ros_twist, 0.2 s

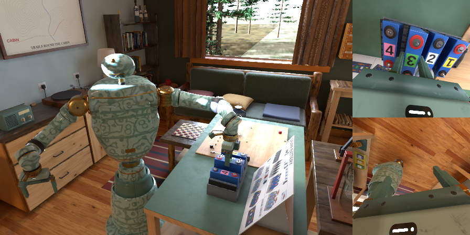R 374 -429 50, -9 0 -100, 0 -100 0, 110. L 522 438 146, 1 1 -100, -75 66 0, 36. Base. Camera 1363 -33 802, -88 23 -41, 26 96 -2

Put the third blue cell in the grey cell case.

right_twist: {linear: {x: 0.000, y: 0.000, z: 0.000}, angular: {x: 0.00, y: 0.00, z: 0.00}}
right_gripper: {position: 0.110}
left_twist: {linear: {x: -0.004, y: 0.000, z: -0.024}, angular: {x: 0.00, y: 0.00, z: 0.00}}
left_gripper: {position: 0.026}
cmd_vel: {linear: {x: 0.000, y: 0.000}, angular: {z: 0.00}}
